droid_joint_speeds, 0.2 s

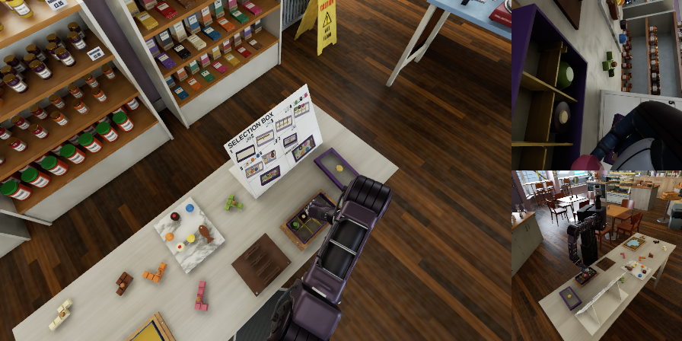R joints 12 103 -112 103 -82 -62 131, 140 -541 69, 29 -54 -79, 91 42 4, 16, tips 12 20 104, 12 58 105, 6 38 53, -8 35 47, -18 35 43. Torso joints 770. Base. Camera 152 -210 1008, 26 -35 -90, -88 -48 -6

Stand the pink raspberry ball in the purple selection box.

[0.01, -0.14, 0.00, -0.15, 0.04, 0.01, 0.02, 0.99, 0.000, 0.000, 0.000, 0.000, 0.000, 0.000, 0.000, 0.000, 0.000, 0.000, 0.000, 0.000, 0.000, 0.000, 0.000, 0.000, 0.000, 0.000, 0.00]
